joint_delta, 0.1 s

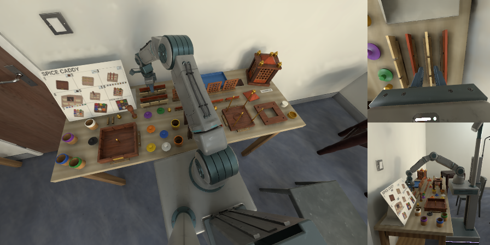R joints -4 57 17 73 -18 53 -61, 674 151 61, 0 0 -100, 100 -7 0, 26. Torso joints 559. Base. Head -17 60. Camera -13 131 733, 48 -14 -87, -29 -96 0

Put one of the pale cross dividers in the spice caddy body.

R501501501500499501495500 B500500500
